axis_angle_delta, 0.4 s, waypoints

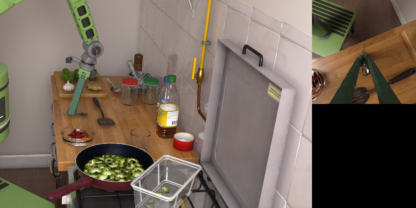R 124 528 23, -22 -13 -97, -50 86 0, 4. Camera 1466 -1045 906, -46 81 -37, 85 53 9

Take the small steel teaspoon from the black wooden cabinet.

position: 2.4 -3.4 4.0; rotation: 0.10 -0.01 0.99 3.0; gripper: 0.0
